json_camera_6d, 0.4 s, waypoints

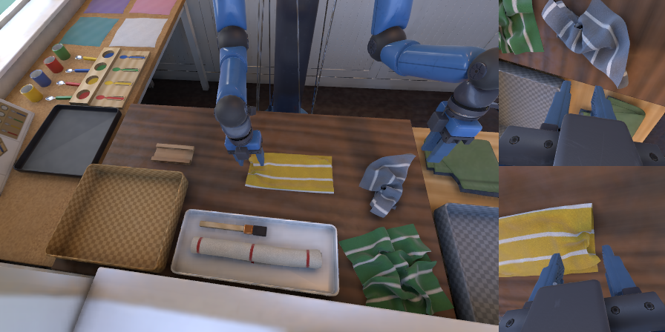R 7 -17 760, 22 50 84, -97 0 25, 55. L 467 -36 624, 4 66 75, 12 -75 65, 31. Base. Camera 1540, -6 -49 -87
{"right": {"position": [0.007, -0.017, 0.760], "rotation": [-0.121, 0.868, -0.481, -0.968, 0.005, 0.253], "gripper": 0.055}, "left": {"position": [0.467, -0.036, 0.624], "rotation": [-0.991, -0.067, 0.112, 0.124, -0.752, 0.648], "gripper": 0.031}, "base": [0.000, 0.000, 0.000]}

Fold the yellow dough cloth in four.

{"right": {"position": [0.052, -0.014, 0.757], "rotation": [-0.121, 0.869, -0.480, -0.969, 0.002, 0.247], "gripper": 0.062}, "left": {"position": [0.467, -0.036, 0.624], "rotation": [-0.992, -0.065, 0.113, 0.123, -0.752, 0.647], "gripper": 0.031}, "base": [0.001, -0.001, -0.001]}
